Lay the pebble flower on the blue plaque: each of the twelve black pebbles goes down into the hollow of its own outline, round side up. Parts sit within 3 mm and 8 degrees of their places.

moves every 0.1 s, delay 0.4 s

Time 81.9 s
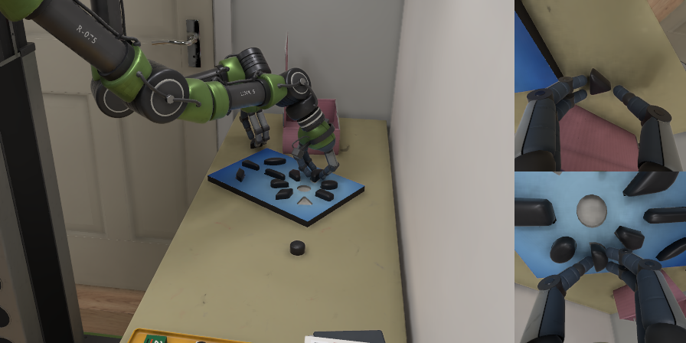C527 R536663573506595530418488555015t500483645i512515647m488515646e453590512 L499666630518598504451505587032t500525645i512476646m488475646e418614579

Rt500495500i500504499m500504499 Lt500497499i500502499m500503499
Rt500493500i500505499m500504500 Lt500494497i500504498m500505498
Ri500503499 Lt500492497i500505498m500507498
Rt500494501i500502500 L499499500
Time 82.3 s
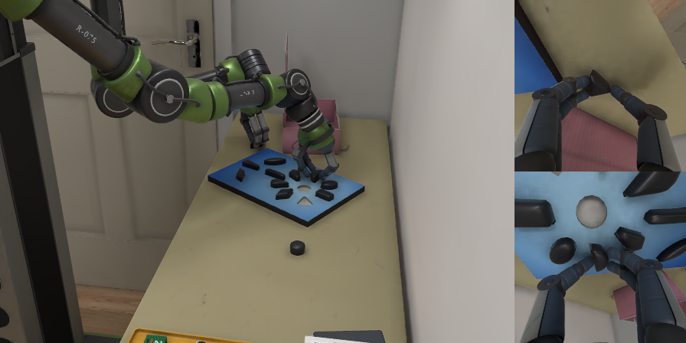C527 R536663573506595530418488555018t500482645i512518647m488517647e453590512 L499666630518598504451505587029t500523646i512478647m488477647e418614579

Rt500495501m500502500 Li500505499
R499499499t500490501i500505500m500506500 L499498500
R499492499t500488501i500506500m500507500 L499491499500499500500
R499484498500502500500t500488501 L498483498500498499500
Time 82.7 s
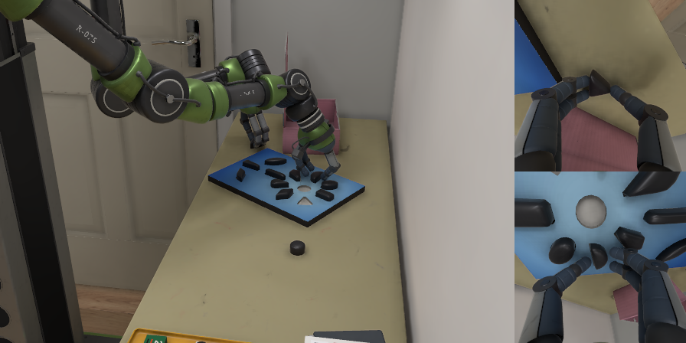C527 R536663573506595530417488555026t500478645i512522646m488521646e453590512 L499667630518598504451505587027t500522645i512478646m488477646e418614579

R498472495502507499500t500494500 L496472492499492496500
R496465490505514498500t500502500 L493466484499485492500
R493470482510526497500t500505500 L489469473497474486500
R491480474514536497500t500505500 L487478464494465481500
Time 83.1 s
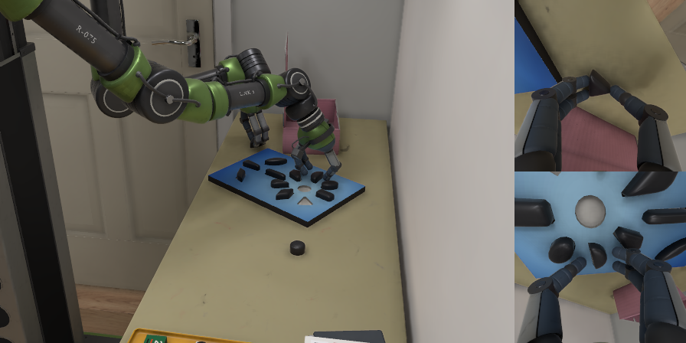C527 R536661573507595530418488556042t500467646i512527646m488527646e452590511 L499665630518598504451505587027t500522645i512478646m488477646e418614579

R490491469517543499500 L489489458491459478500
R490496467519546500500 L492496456488457477500
R491499466520547503500 L497500455484456478500
R491500465521546505500 L501501455481456480500
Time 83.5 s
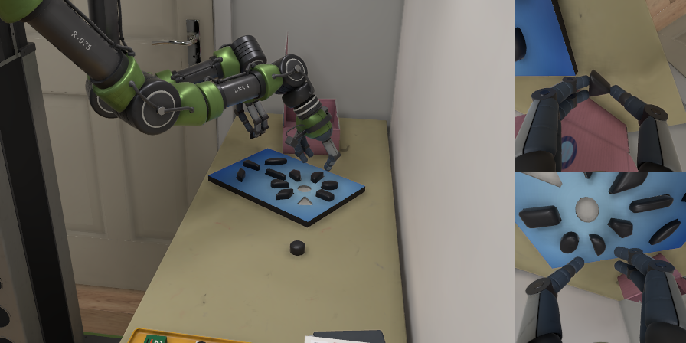C527 R535652569516592535432484572041t500469646i512528646m488528646e447596506 L497655623529595507433515573027t500522645i512478646m488477646e412614577

R491500465522546507500 L504501455478456483500
R490500465523545508500 L506501454475456486500
R491500465523545510500 L506500453473456490500
R491500465523544511500 L507500453471456494500
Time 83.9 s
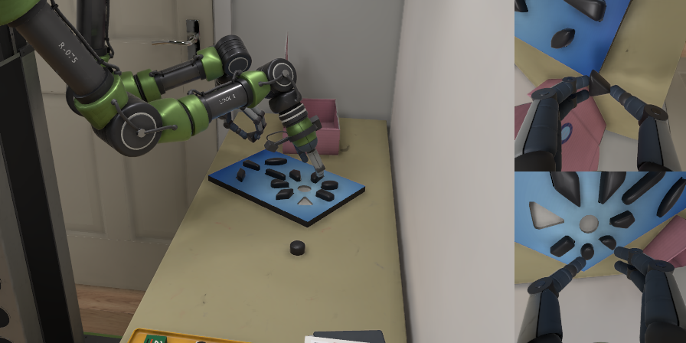C527 R533651558535584541475466591040t500470646i512528646m488528646e440602499 L496655609548587512415542532027t500522645i512478646m488477646e402612575

R491500464523544513500 L507499455471457498500
R490500464523544515500 L508499456470457502500
R491499465523544516500 L508498459471457506500
R491499465523543517500 L509497461471457509500
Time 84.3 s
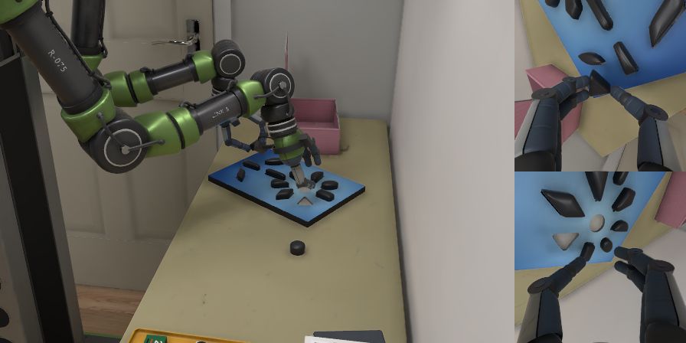C527 R530651548548577542523443579040t500470646i512528646m488528646e436606492 L499655595553584514419555477027t500522645i512478646m488477646e399611577

R491499465522543518500 L510496463472457513500
R491499465521543519500 L511496464474457515500
R491499466519543520500 L513495466476456516500
R492499467518544520500 L514495466479455517500
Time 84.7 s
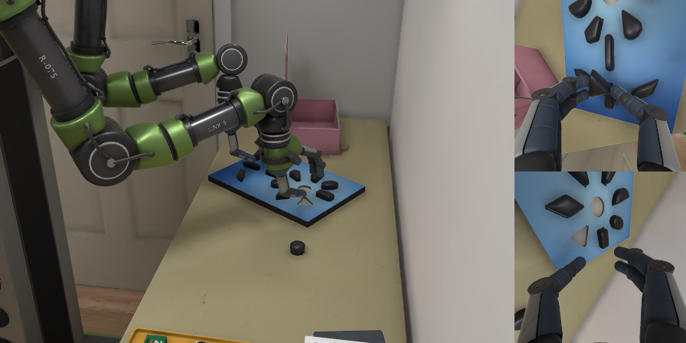C527 R528651536554576536563435542040t500470646i512528646m488528646e432609485 L501655582544589510441537428027t500522645i512478646m488477646e403612578

R492499467516544521500 L517495466482454517500
R492499467515544521500 L519495466484453517500
R492499468513545522500 L522496466487453517500
R493499468511545522500 L525496466489452517500
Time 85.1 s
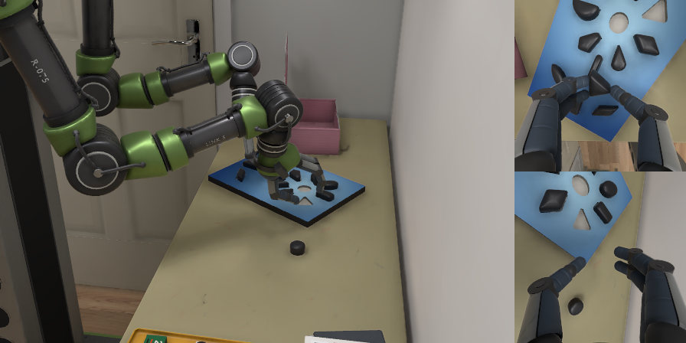C527 R526651525553580528584447492040t500470646i512528646m488528646e430610480 L505654571525597502479507402027t500522645i512478646m488477646e410613579

R493498469509546522500 L529496465491452517500
R494499470507545522500 L532497465494451516500
R494503472505543521500 L534499467496454515500
R495509475503539519500 L533502469498458514500
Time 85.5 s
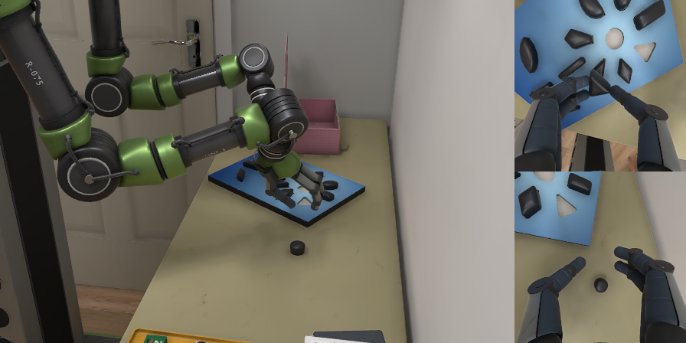C527 R523651515544588516578471445040t500470646i512528646m488528646e430610477 L511653560507600495530493405027t500522645i512478646m488477646e417614580

R495517481502530515500 L529508475499466511500
R496523487501521511500 L522514481500474508500
R497523492500512506500 L514516488500483505500
R498518496500506503500 L507514493
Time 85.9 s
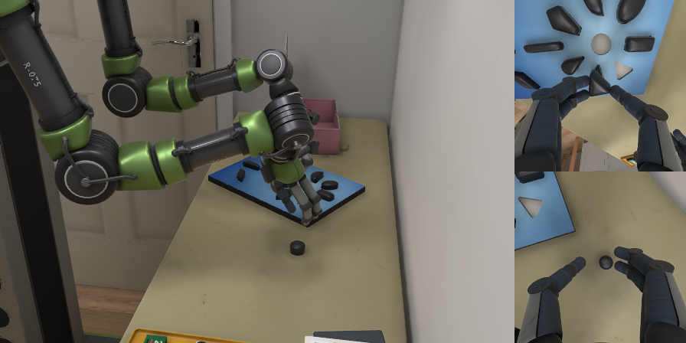C527 R522652506527596505548491413040t500470646i512528646m488528646e430610475 L522653550492599490573499432027t500522645i512478646m488477646e429614579

L502509497500496501500
R498505499 L500504499
L500501500500499500500
hold
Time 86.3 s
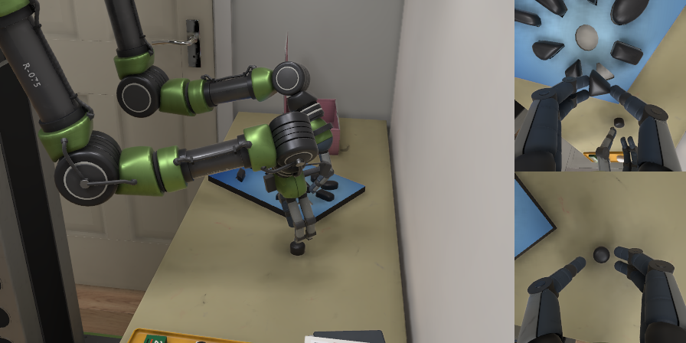C527 R521659502518598502531496405040t500470646i512528646m488528646e430610474 L528657545487598487587505451027t500522645i512478646m488477646e435613577

hold
hold
Lt500494499i500506498
hold
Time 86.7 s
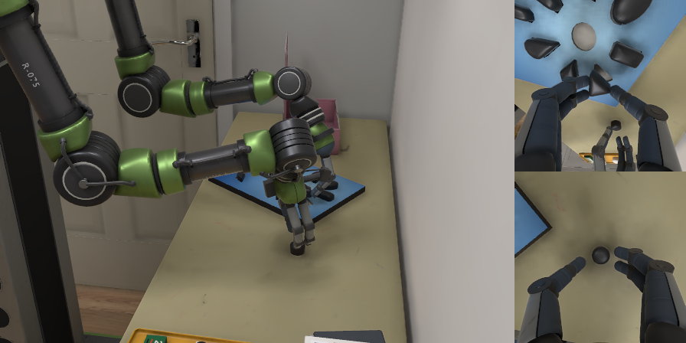C527 R520661502518598502531496405040t500470646i512528646m488528646e430610474 L528659544487598487588505452027t500522645i512478646m488477646e436613577

hold
hold
hold
R500499501
hold
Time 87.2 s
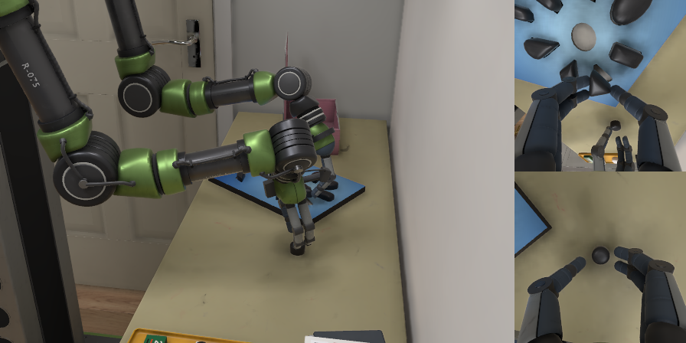C527 R520661502518598502531496405040t500470646i512528646m488528646e430610474 L528659545487598487588505452027t500523645i512478646m488478646e436613577

hold
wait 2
R499502500 L499503499499498500500
R499505500 L500506499499497500500
R499508499 L500509499499496501500
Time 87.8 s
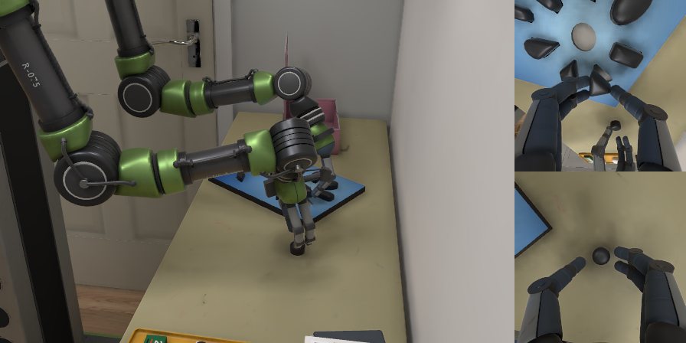C527 R521661502518598502531496405040t500470646i512528646m488528646e430610474 L528659545487598487588505452027t500523645i512478646m488478646e436613577

R498510499t500501500 L500509499
R498511499t500504499i500497500m500497500 L500507499
R499511500t500503500 L500506500
R499509500t500510500i500490500m500490500 L499504500
R499506500t500503500i500498500m500498500 L499503500
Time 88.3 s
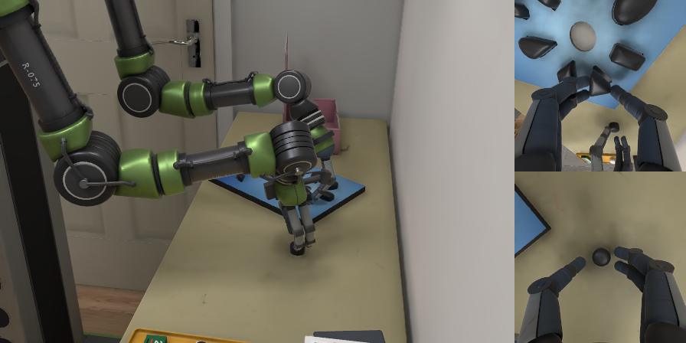C527 R521663502518598502531496405040t500470646i512528646m488528646e430610474 L528661544487598486589506455027t500523645i512478646m488478646e435613577

R499503500t500502500i500498500m500498500 L499502500
Rt500501500i500499500m500499500
Rt500505499i500496499m500496499
Rt500506498i500495499m500495499 Lt500495499i500504499m500505499
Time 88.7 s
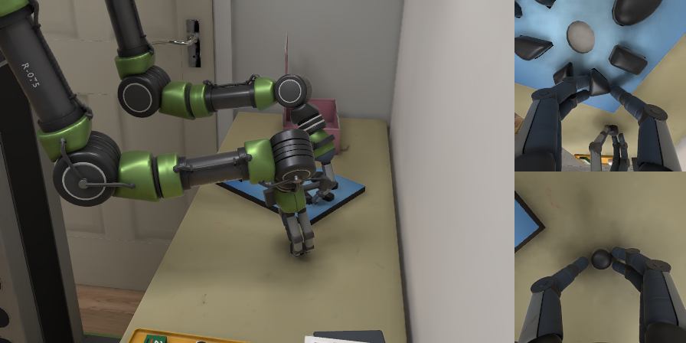C527 R521666502518598502531496405027t500478645i512522647m488522647e430610474 L528663544487598486589506456027t500523645i512478646m488478646e435613577

Rt500499500i500500501m500495500 Lt500498500i500501500m500502500
Rt500502500i500498500m500499500 Lt500501500i500499500m500499500
Rt500505499i500496499m500497499 Lt500502500i500498500m500498500
Rt500507498 Lt500504500i500497500m500497500
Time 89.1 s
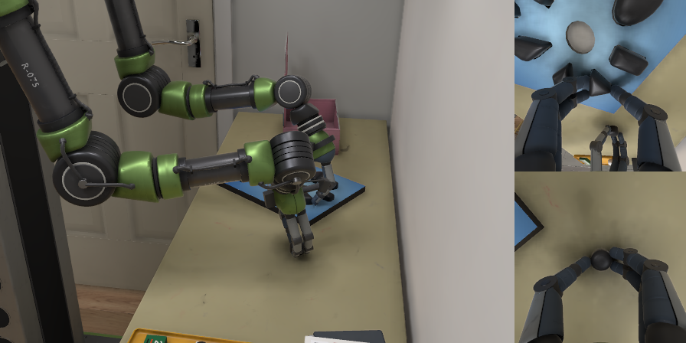C527 R520666502518598502531496405025t500479645i512521646m488521646e430610474 L528663544487598486589506456027t500522645i512478646m488478646e435613577

Rt500505499i500497499 Lt500505500i500496500m500496500
Rt500505499i500496499m500496499 Li500497500m500497500
Lt500505501
hold
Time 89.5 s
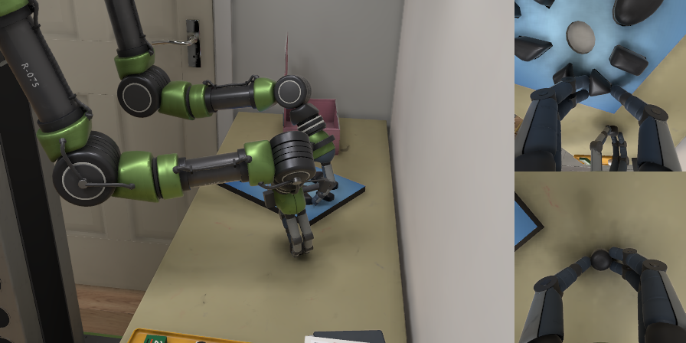C527 R520666502518598501531496405024t500479645i512521647m488520646e430610474 L528663544487598486590506456031t500524645i512476646m488475647e435613577

Rt500505498i500495499 Lt500504501
R500499500t500506498m500495499 L499499500
R500493500 L499493500
R500487501 L500485501t500504500
R500477506500500499500i500495498 L501472503500500498500t500501500
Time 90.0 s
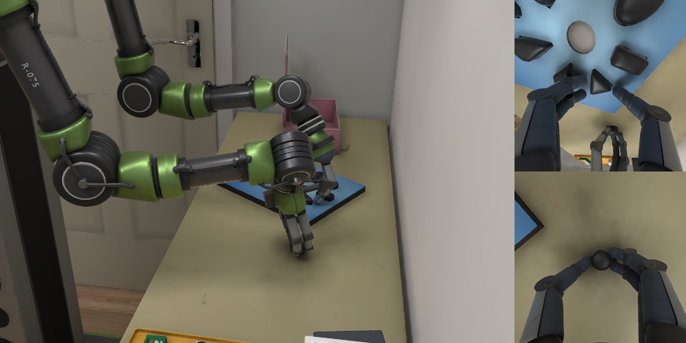C527 R520666502518598502531496405024t500479645i512521647m488521646e430610474 L528663544487598486590506456036t500527645i512473646m488473647e435613577

R500470513500498498500 L502461507500499497500i500499500
R501467526500496497500 L505451516501499494500t500499500
R503468538501494497500m500494498 L508446525502499491500t500499500
R505475548501493496500t500506498 L512446535503499488500
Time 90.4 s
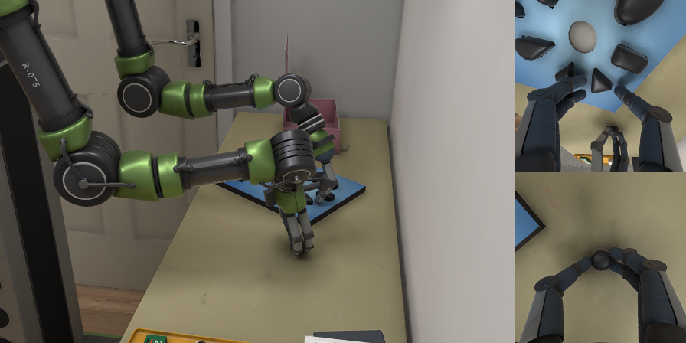C527 R521664502518598502531496405024t500480645i512521647m488521647e430610474 L529661544487598486590506456040t500530646i512473646m488472647e436613577

R506483554502492496500i500494499 L515449542504499486500
R506490557502491497500t500507498 L518455549505499484500
R506495559502491498500 L520460553506499483500
R506497559501491500500 L521467557507499483500
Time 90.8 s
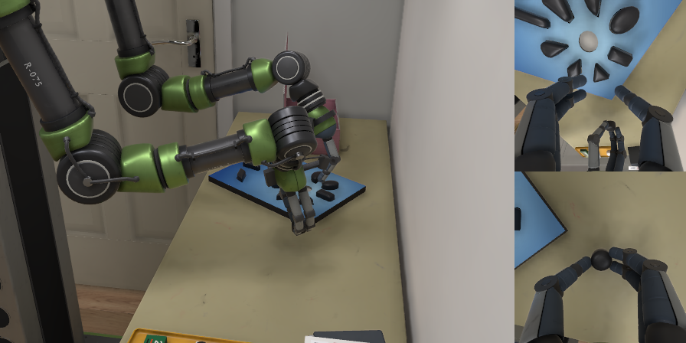C527 R522655510521598503535495406024t500480645i512521646m488520646e432610477 L531646550494599487590500457040t500530646i512472646m488472647e436613578

R506499559500491500500 L522472559507499484500
R506499559499491502500 L523478561508499485500
R507500559499491502500 L524483562508499486500
R506504555499492503500 L523489559507499488500
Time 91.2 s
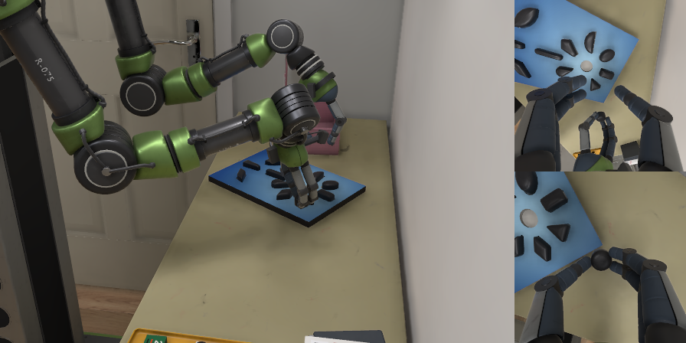C527 R524652529523597506543495410023t500480645i512521647m488520646e438607483 L537632565511599492589486457040t500529646i512472646m488472647e436613580

R505508548499493503500 L521493554506499490500
R504513538499494503500 L517496545505499492500
R502515527499495502500 L513497536504499494500
R501514516 L509498526503500496500
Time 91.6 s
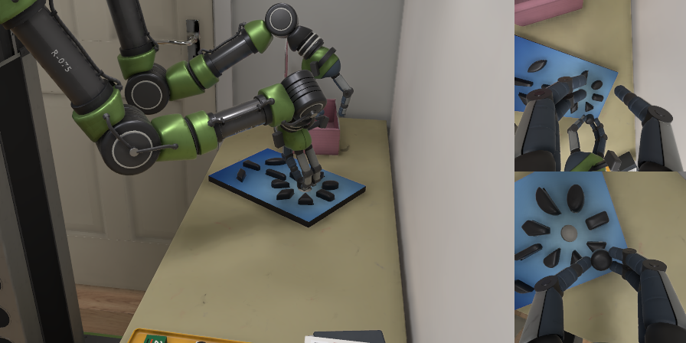C527 R526652547521598507552495415023t500480645i512521647m488520646e447601493 L545625585527596500587475457040t500529646i512472646m488472647e438613583

R500511508 L506499517502500497500
R499507502 L503499510
R499503500500500500500
hold
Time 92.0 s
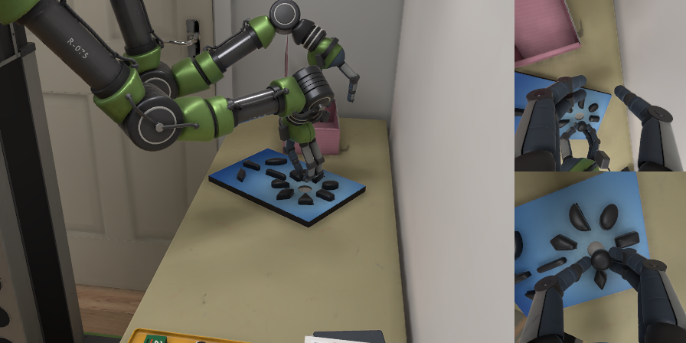C527 R528656560517598507558496418023t500480645i512521647m488520646e453595499 L551624599535594504585470456040t500529646i512472646m488472647e440612585

hold
hold
hold
hold
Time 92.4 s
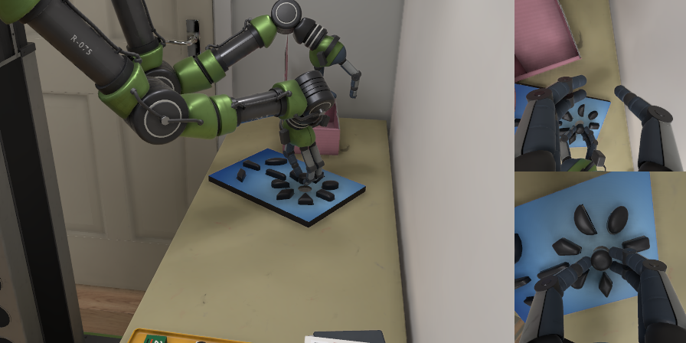C527 R528659561517598507558496419023t500480645i512521647m488520646e454595500 L553624603537593505584469455040t500529646i512472646m488472647e441612586

hold
hold
L498499498
hold
hold
L499498499
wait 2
R498502498
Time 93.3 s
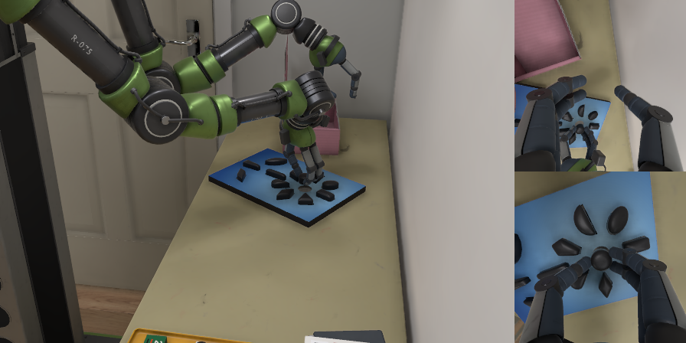C527 R528659561517598506558495419023t500480645i512521647m488520646e454595500 L552624603537593506584469456040t500529646i512472646m488472647e441612586

R498505498500500499500 L499499499
R499508497
R499509498
R499508498
R499506499
R499504499
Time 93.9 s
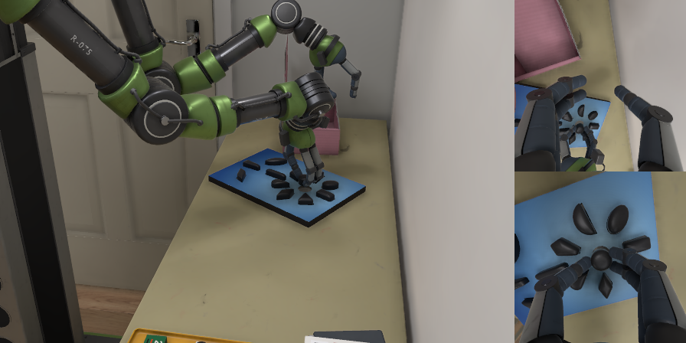C527 R528660561517598506558495419023t500480645i512521647m488520646e454595500 L553624603537593506584469456040t500529646i512472646m488472647e441612586

R499503500t500505499i500496499m500496499
Rt500502500i500498500m500498500
Rt500499500i500501500m500501500
Rt500498500i500502500m500502500
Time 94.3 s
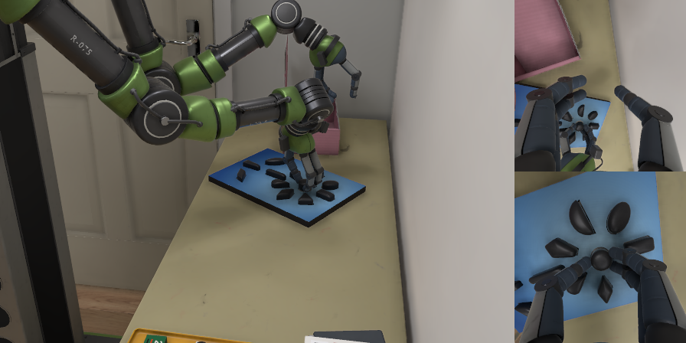C527 R528663560517598506558495419023t500480645i512521647m488520646e454595500 L553624603537593506584469456040t500529646i512472646m488472647e441612586

Rt500496500i500503500m500503500
Rt500495500i500504500m500504500
hold
Rt500496500
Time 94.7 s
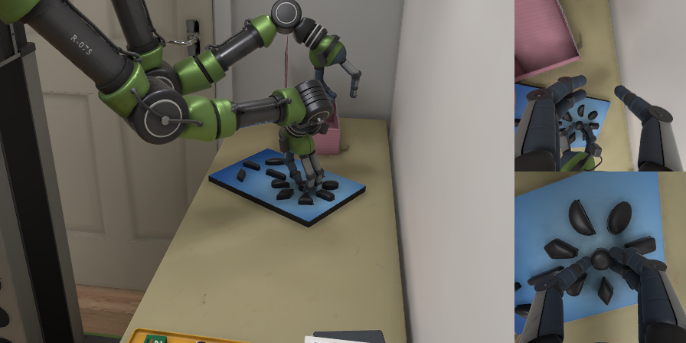C527 R528663561517598506558495419026t500478645i512522647m488522647e454595500 L553624603537593506584469456040t500529646i512472646m488472647e441612586

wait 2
R499498499
R499492498
R498484497500500499500i500501500
R497474491502500497500
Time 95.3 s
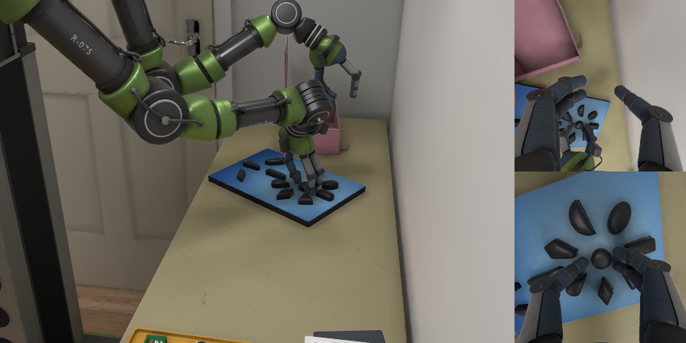C527 R528663561517598506558495419035t500473645i512526647m488526647e454595500 L553624603537593506584469456040t500529646i512472646m488472647e441612586

R496466482503500495500i500500499
R493463467505500492500
R491464453506500490500m500501500
R488473445506500490500
R489482444505500491500
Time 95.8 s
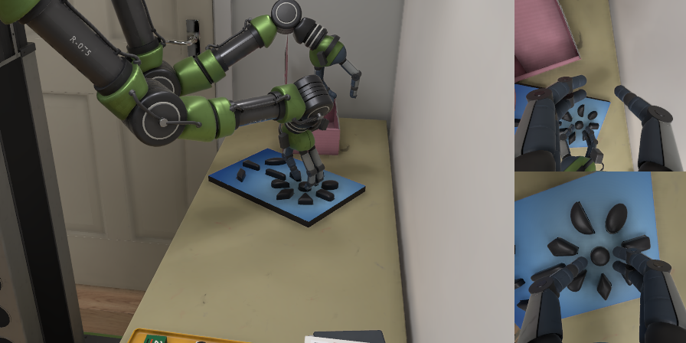C527 R528658559519598507558495419036t500473645i512526647m488526647e451597498 L553624603537593506584469456040t500529646i512472646m488472647e441612586

R490490450504500494500
R492495459503500496500
R494498470
R496500480
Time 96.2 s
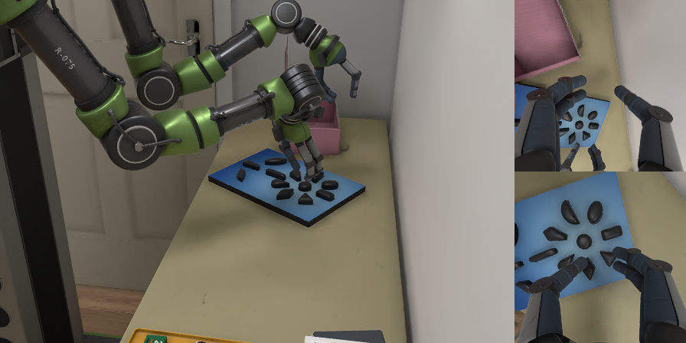C527 R526648546529595513557494418036t500473645i512526646m488526647e440606487 L552624603537593506584469456040t500529646i512472646m488472647e441612586

R497500489500500499500
R498500494
hold
hold
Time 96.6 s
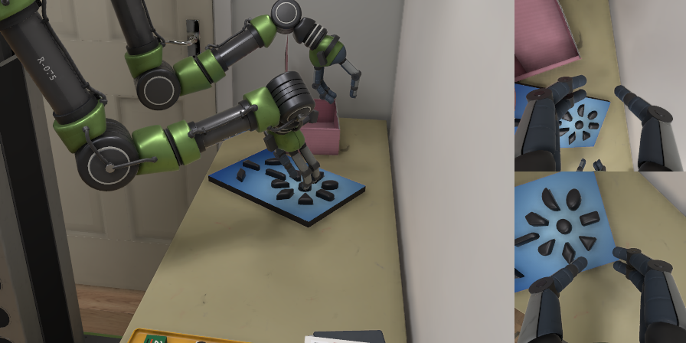C527 R524646533533593517557494418036t500473645i512526646m488526647e435609482 L553624603537593506584469456040t500529646i512472646m488472647e441612586

hold
hold
hold
hold
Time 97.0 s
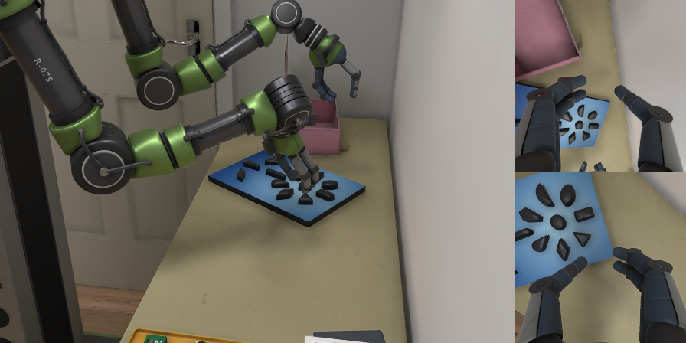C527 R523646531534593517557494418036t500473645i512526646m488526647e434609481 L553624603537593506584469456040t500529646i512472646m488472647e441612586

hold
hold
hold
hold
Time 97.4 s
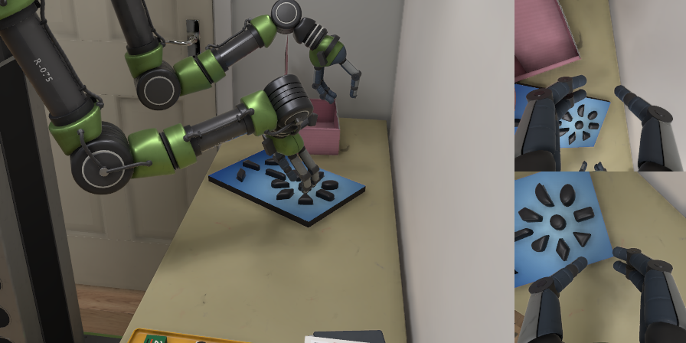C527 R523646531534593516557494418036t500473645i512526646m488526647e434609481 L553624603537593506584469456040t500529646i512472646m488472647e441612586

hold
hold
hold
hold
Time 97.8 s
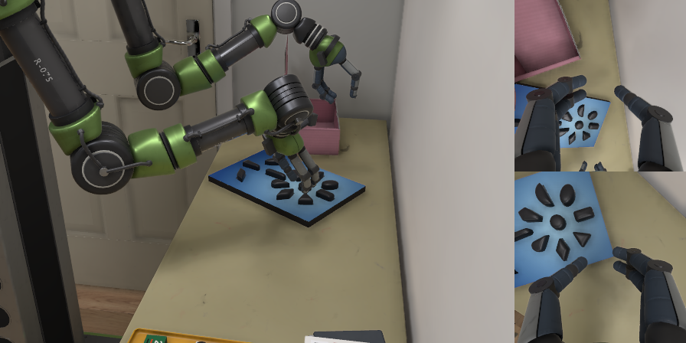C527 R523646531534593516557494418036t500473645i512526646m488526647e434609481 L553624603537593506584469456040t500529646i512472646m488472647e441612586

done
